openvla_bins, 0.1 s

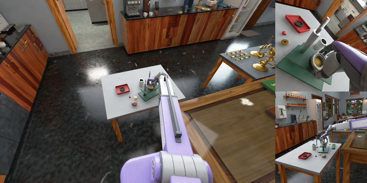R 129 -54 1117, 1 66 75, -56 -62 55, 63, tips 15 7 122, 24 86 123, 6 85 123, -8 28 66, -18 31 57. Base. Head -12 49. Camera 920, 0 -66 -75

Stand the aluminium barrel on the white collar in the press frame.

128 128 128 128 128 128 193 128 129 129 128 128 128 128 128 128 128 128 131 128 129 132 128 128 128 128 128
